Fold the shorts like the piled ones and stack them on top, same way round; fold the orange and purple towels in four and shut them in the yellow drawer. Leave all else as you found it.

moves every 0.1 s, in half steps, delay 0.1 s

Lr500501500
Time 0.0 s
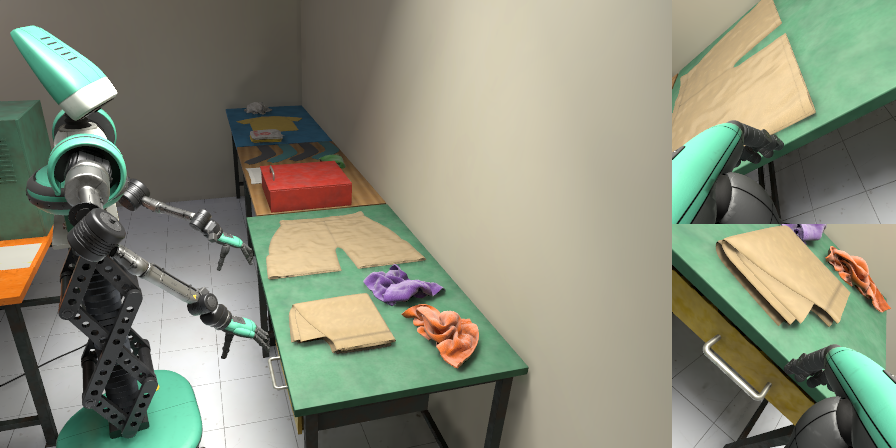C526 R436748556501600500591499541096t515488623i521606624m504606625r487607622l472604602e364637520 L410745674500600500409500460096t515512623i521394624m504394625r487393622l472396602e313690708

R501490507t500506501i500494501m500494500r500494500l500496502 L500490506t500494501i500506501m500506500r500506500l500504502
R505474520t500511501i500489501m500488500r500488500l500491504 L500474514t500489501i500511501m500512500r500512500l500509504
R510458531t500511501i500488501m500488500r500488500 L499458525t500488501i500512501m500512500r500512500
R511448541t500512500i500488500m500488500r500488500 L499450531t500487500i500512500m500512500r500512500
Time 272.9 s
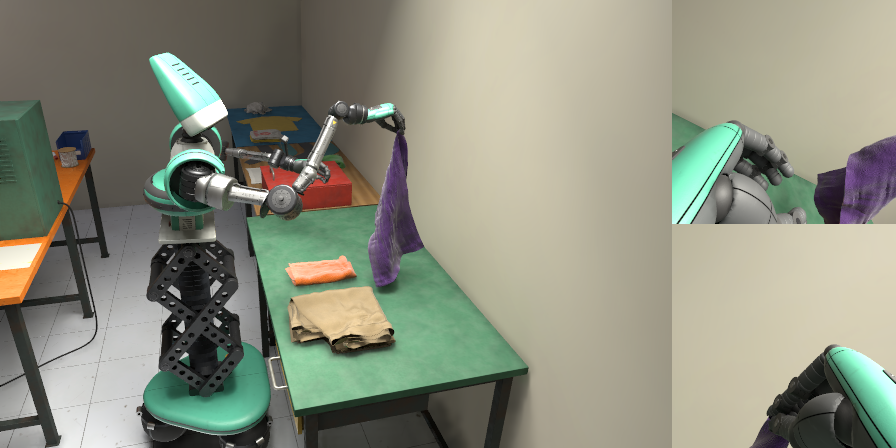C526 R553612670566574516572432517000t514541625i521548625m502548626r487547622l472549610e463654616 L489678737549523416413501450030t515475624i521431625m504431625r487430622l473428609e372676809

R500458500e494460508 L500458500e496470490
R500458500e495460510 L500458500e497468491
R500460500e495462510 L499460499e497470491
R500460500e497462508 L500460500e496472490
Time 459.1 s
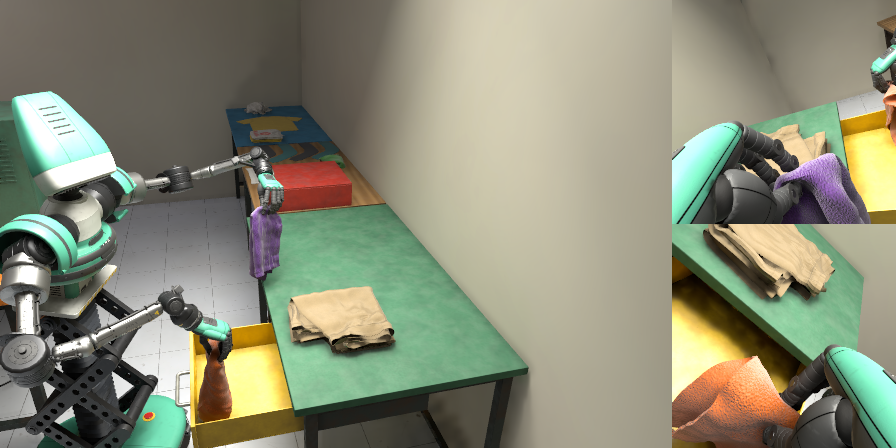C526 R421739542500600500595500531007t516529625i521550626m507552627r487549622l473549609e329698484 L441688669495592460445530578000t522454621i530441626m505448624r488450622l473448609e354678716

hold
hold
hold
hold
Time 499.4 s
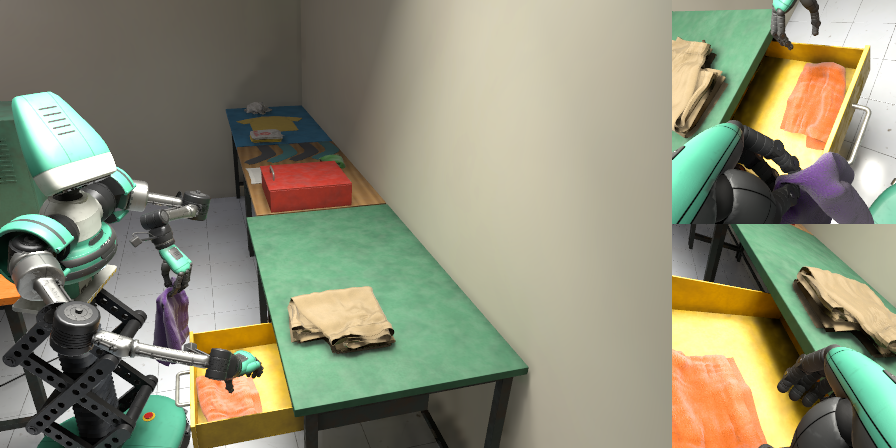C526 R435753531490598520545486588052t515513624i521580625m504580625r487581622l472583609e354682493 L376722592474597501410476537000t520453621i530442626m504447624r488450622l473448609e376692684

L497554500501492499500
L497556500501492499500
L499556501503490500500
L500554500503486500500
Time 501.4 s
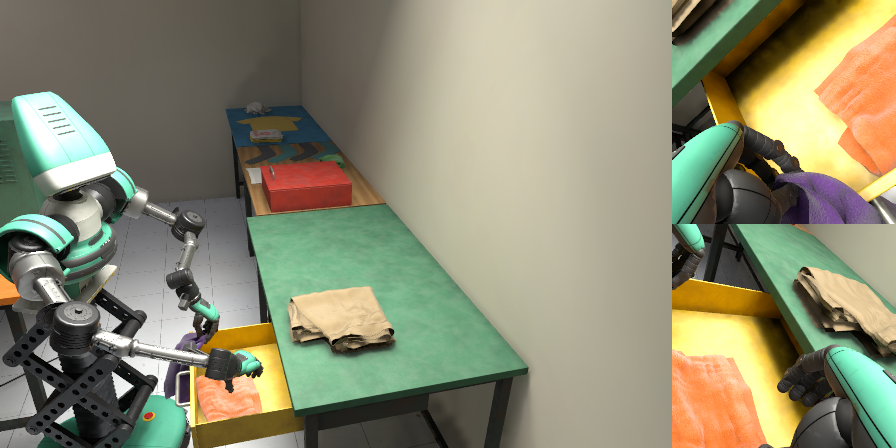C526 R435753531490598520545486588052t515513624i521580625m504580625r487581622l472583609e354682493 L396766593473596494406472479000t519454621i530443626m504446625r488450622l473448609e371707675

L504500502
hold
hold
hold
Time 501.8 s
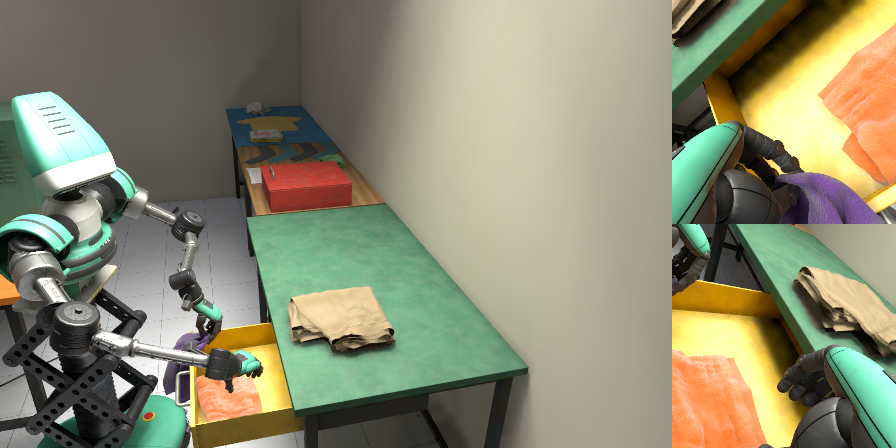C526 R435753531490598520545486588052t515513624i521580625m504580625r487581622l472583609e354682493 L398766593474596494406473478000t519454621i530443626m504446625r488450622l473448609e371707675

hold
hold
hold
hold
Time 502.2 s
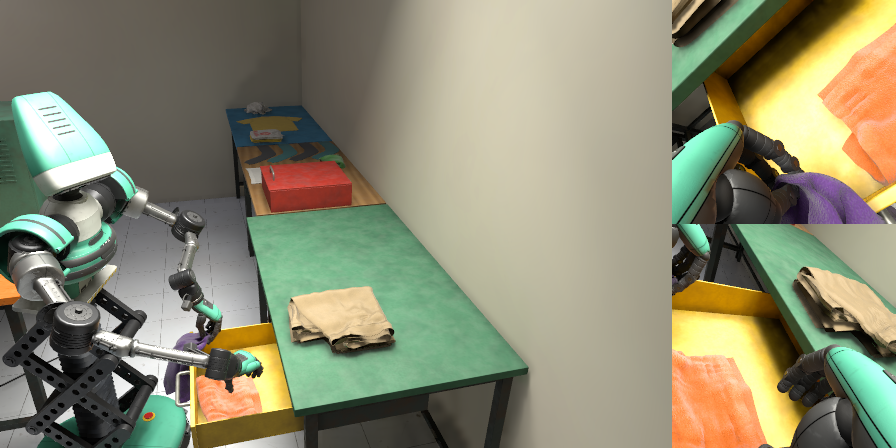C526 R435753531490598520545486588052t515513624i521580625m504580625r487581622l472583609e354682493 L398766593474596494406473478000t519454621i530443626m504446625r488450622l473448609e370707675

hold
hold
hold
hold
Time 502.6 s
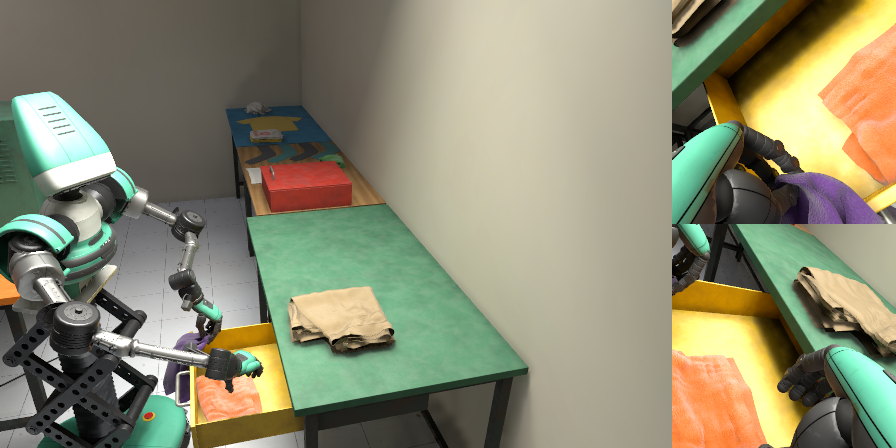C526 R435753531490598520545486588052t515513624i521580625m504580625r487581622l472583609e354682493 L397766593474596494406473478000t519454621i530443626m504446625r488450622l473448609e370707675

hold
hold
hold
hold
L506504500
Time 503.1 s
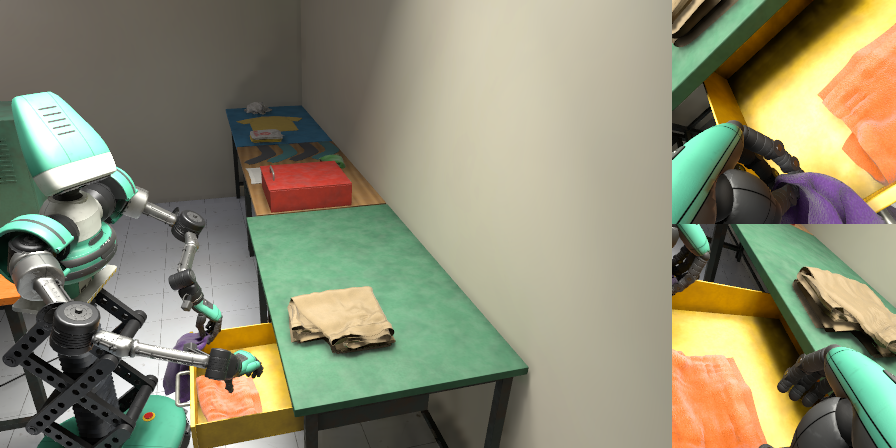C526 R435753531490598520545486588052t515513624i521580625m504580625r487581622l472583609e354682493 L397766593474596494406473478000t519454621i530443626m504446625r488450622l473448609e370707675

L513510502
L517514503500498497500
L521518505
L522520506500498497500
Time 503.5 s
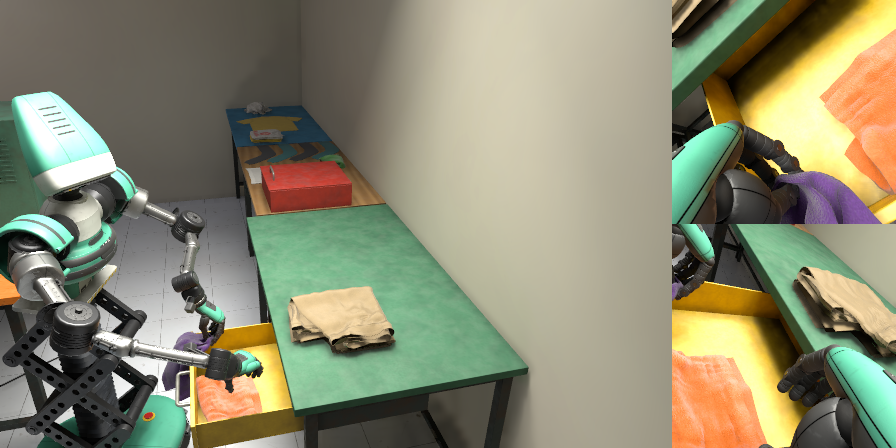C526 R435753531490598520545486588052t515513624i521580625m504580625r487581622l472583609e354682493 L401769594475597494406474477000t519454621i530443626m504446625r488450622l473448609e370707675

L524520505500498497500
L521518505502498496500
L521518505
L524520505500500494500
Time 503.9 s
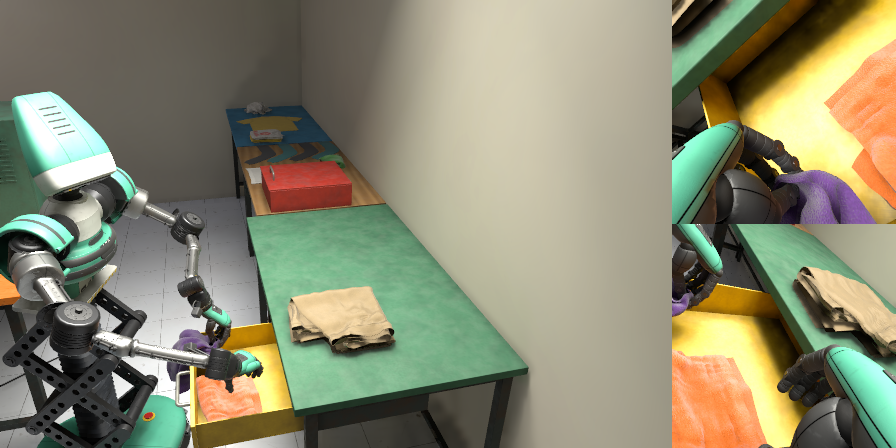C526 R435753531490598520545486588052t515513624i521580625m504580625r487581622l472583609e354682493 L406773595477597494406476476000t519454621i530443626m504446625r488450622l473448609e370708674

L523520504502500493500
L521522505502500493500e503498494
L521522505502500493500
L521520505502500493500
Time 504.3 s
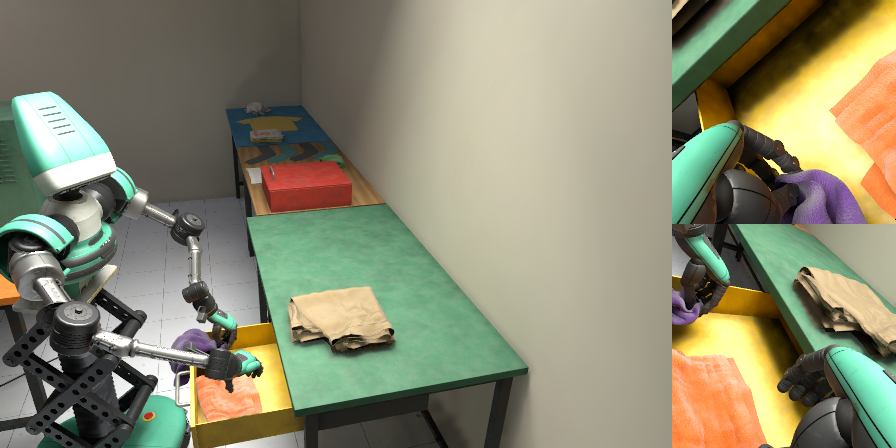C526 R435753531490598520545486588052t515513624i521580625m504580625r487581622l472583609e354682493 L411778596481598496405481476000t519453621i530443626m504446625r488450622l473448609e370708673

L521518505502500493500
L522516506503500492500
L521516505502500490500
L524514505502500490500
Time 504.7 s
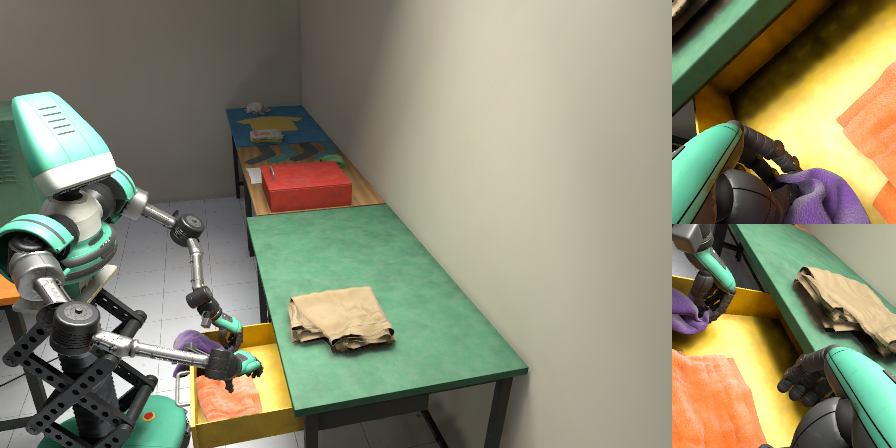C526 R435753531490598520545486588052t515513624i521580625m504580625r487581622l472583609e354682493 L416782597487599497404487476000t519453621i530443626m504446625r488450622l473448609e370709671

L524512505502500487500
L525510506503500486500
L525510506503500486500
L525508506503500486500
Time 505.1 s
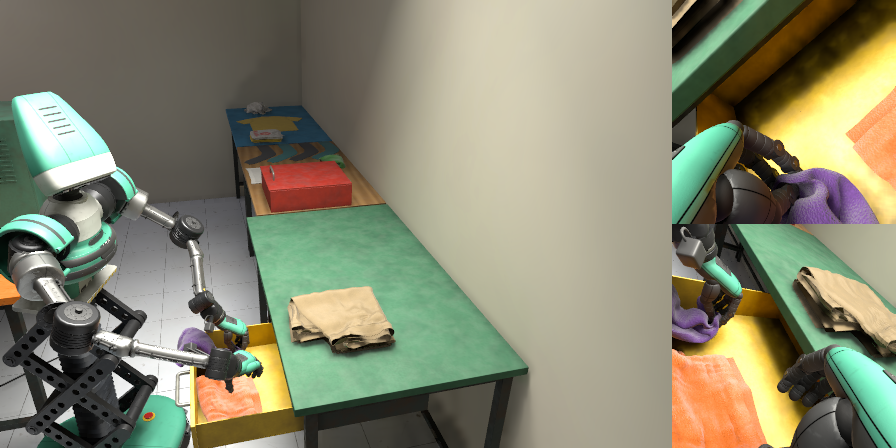C526 R435753531490598520545486588052t515513624i521580625m504580625r487581622l472583609e354682493 L423785599497600500403497476000t519453621i530443626m504446625r488450622l473448609e370710670

L525508506503500486500
L528506507503500486500
L528504507503500483500
L525502506503500483500e505498490
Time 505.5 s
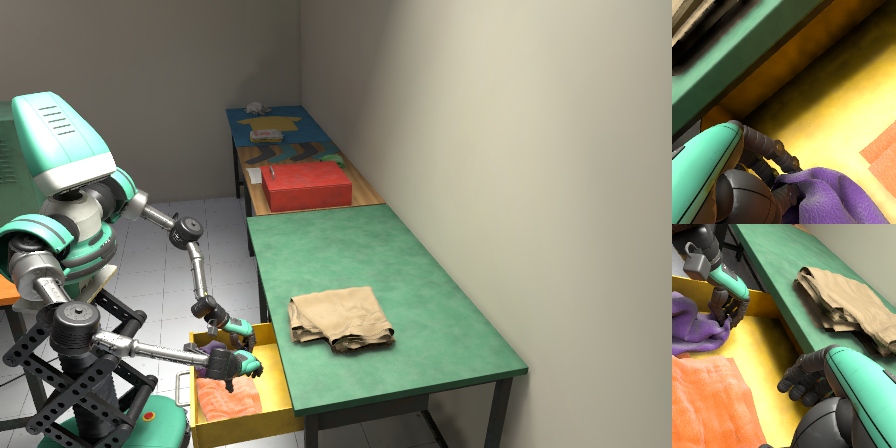C526 R435753531490598520545486588052t515513624i521580625m504580625r487581622l472583609e354682493 L428786600507600502403507476000t519453621i530442626m504446625r488450622l473448609e370710668

L525502506505500485500t501474486
L528502507503500483500
L528502507503500483500
L527502505502500484500m500510495
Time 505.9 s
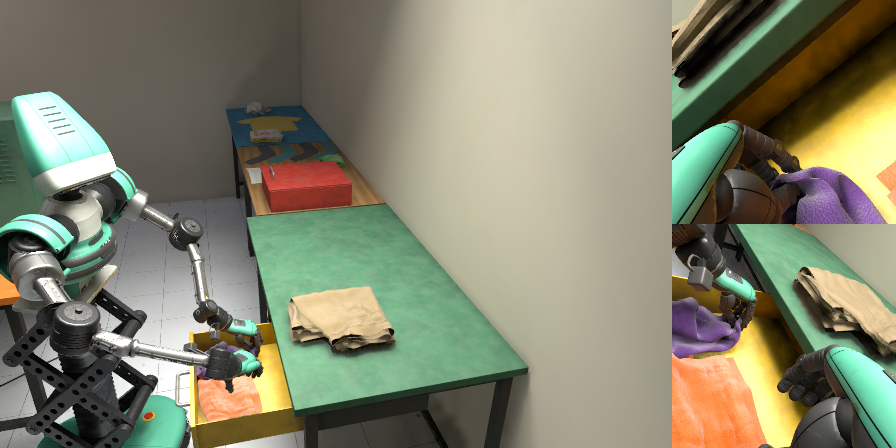C526 R435753531490598520545486588052t515513624i521580625m504580625r487581622l472583609e354682493 L434787601519598505405519477000t519453621i530442626m504445625r488450622l473448609e370710666

L525502506505500485500i490521491r500501500
L527502508505498485500
L527500505502500484500t501474485l500501500
L521500505502500487500i488520492
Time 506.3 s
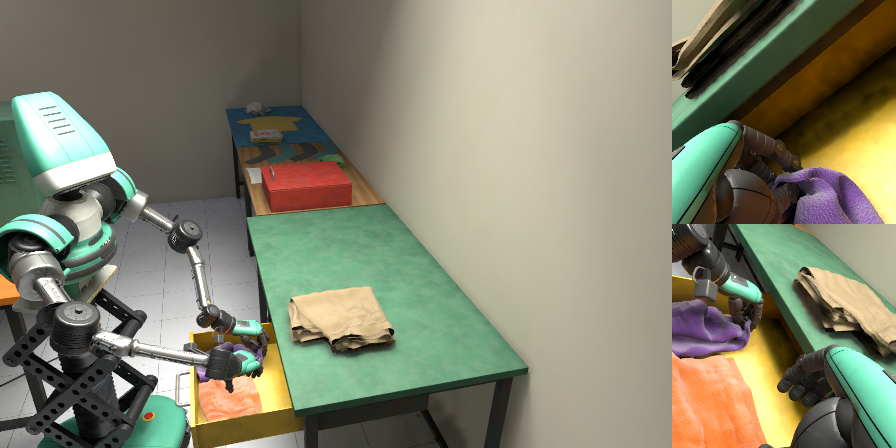C526 R435753531490598520545486588052t515513624i521580625m504580625r487581622l472583609e354682493 L441787603529595507408530477000t520452621i531443626m503446625r488451622l473449609e370711663

L513500505503500492500
L507500502i490522491
L503498500500500497500t503475486i495525490
Li494525489
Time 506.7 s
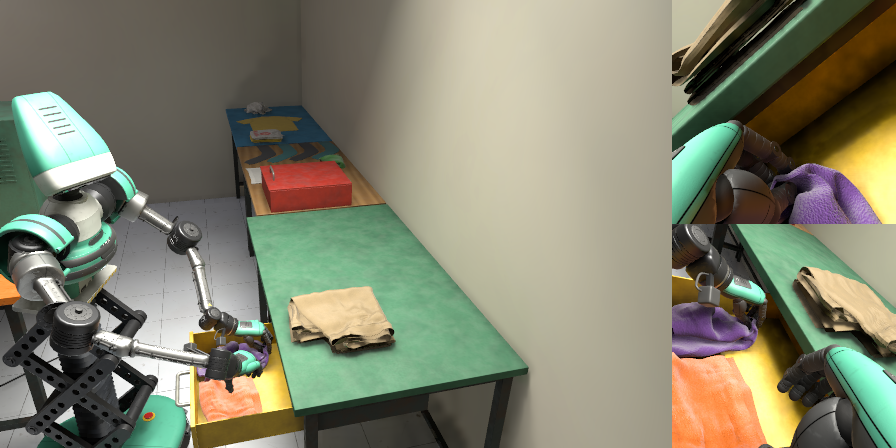C526 R435753531490598520545486588052t515513624i521580625m504580625r487581622l472583609e354682493 L443787603533594509409534477000t518452621i527440627m502446625r488451622l473449609e370711662

L499500501t502475485m502510495
hold
Li496526489
hold
L496490498500500503500t503475485
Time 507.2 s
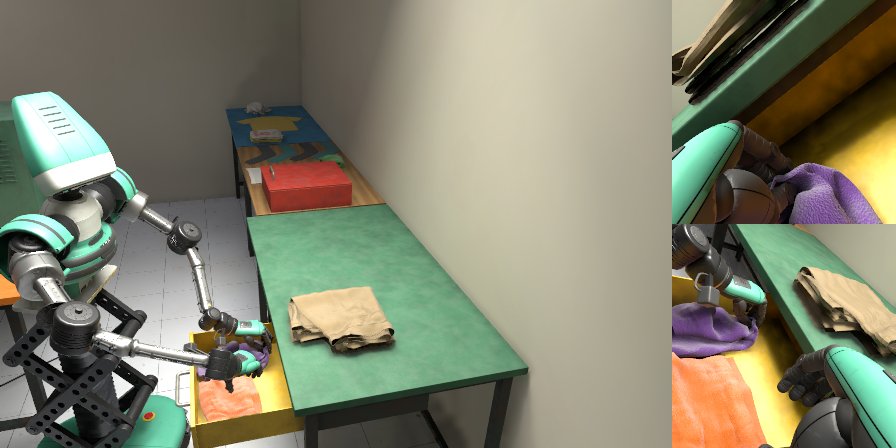C526 R435753531490598520545486588052t515513624i521580625m504580625r487581622l472583609e354682493 L443787603534594509409535477000t517451621i525440627m502446625r488451622l473449609e370712662

L486476497498500507500e509486516
L478462494497500508500
L472450493497502511500
L469442491497502514500
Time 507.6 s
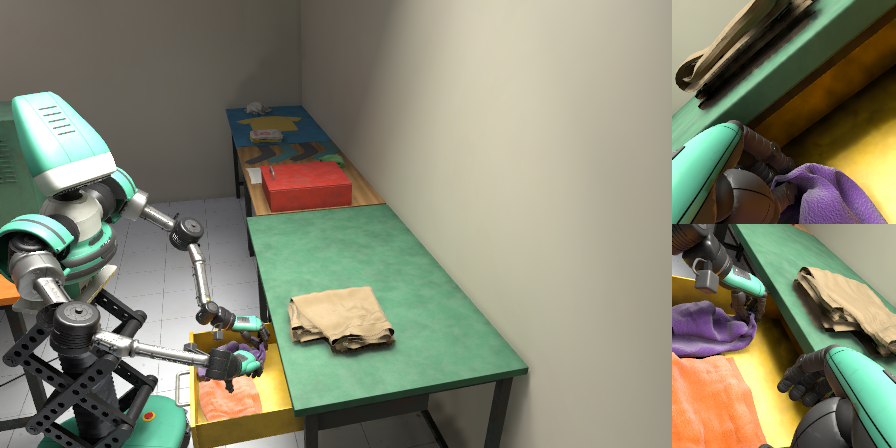C526 R435753531490598520545486588052t515513624i521580625m504580625r487581622l472583609e354682493 L438780602528596507407529477000t517451621i525440627m503446625r488451622l473449609e371709667

L469438491497502517500
L471436492497502514500e512474524
L470438495498502513500e512474522
L472436493497502511500e509476519
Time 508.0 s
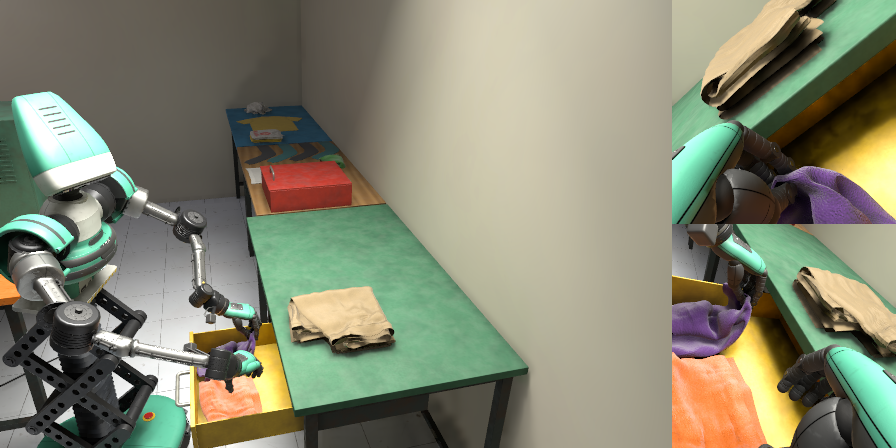C526 R435753531490598520545486588052t515513624i521580625m504580625r487581622l472583609e354682493 L431767600518598504404519478000t517451621i525440627m503446625r488451622l473449609e373704673

L471436492498502510500e508480517
L471434492500502508500e508480512
L469436493500502508500e508480512
L472432493498504507500e507478510
